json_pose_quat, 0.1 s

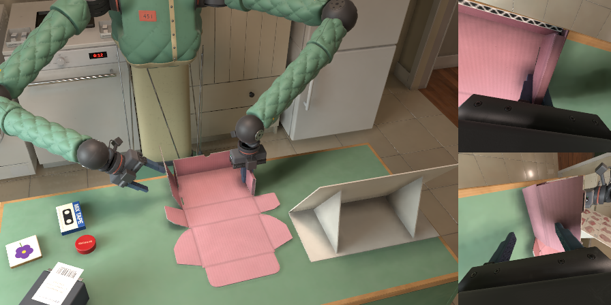R 809 -93 88, -6 76 -65, -5 65 76, 80. L 783 216 18, 0 0 -100, -8 100 0, 9. Base. Camera 1851 -89 1092, -74 17 -66, 20 98 3
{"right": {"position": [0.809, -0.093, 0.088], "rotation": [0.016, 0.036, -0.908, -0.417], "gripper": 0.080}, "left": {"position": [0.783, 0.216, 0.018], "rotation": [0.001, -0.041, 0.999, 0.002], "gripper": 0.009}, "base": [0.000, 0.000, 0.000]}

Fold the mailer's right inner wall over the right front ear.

{"right": {"position": [0.806, -0.063, 0.087], "rotation": [0.016, 0.037, -0.901, -0.431], "gripper": 0.082}, "left": {"rotation": [0.001, -0.042, 0.999, 0.002], "gripper": 0.000}}
